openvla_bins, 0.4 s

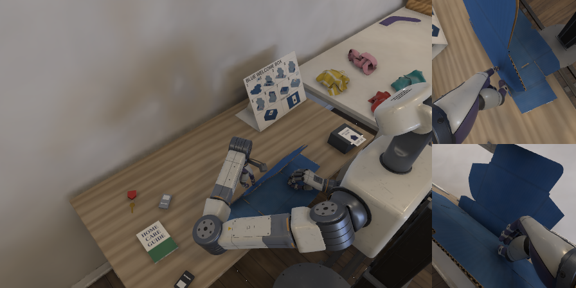R 342 183 1423, -73 24 64, -58 -71 -40, 7, tips 15 37 123, 21 58 125, 4 58 125, -12 59 122, -28 61 109. L 86 181 1246, -36 87 33, -56 9 -83, 0, tips 32 -78 95, 33 -139 102, 5 -40 64, -10 -38 59, -22 -37 54. Base. Camera 1169, 1 -70 -72

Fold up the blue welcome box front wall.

128 128 128 128 128 128 101 128 129 128 128 128 128 128 128 128 128 128 128 128 128 128 68 122 120 149 147 120 2 128 128 128 120 120 118 128 128 128 128 128 128 128 128 128 128 128 128
